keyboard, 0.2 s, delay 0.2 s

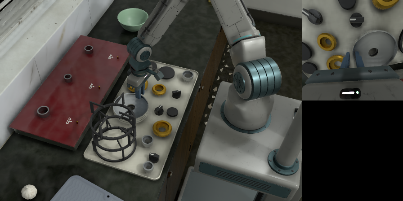R -32 1027 971, 0 100 1, -50 1 -87, 17. Camera 1067, 1 74 67, 100 -1 0

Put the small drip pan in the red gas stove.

> w1 x17
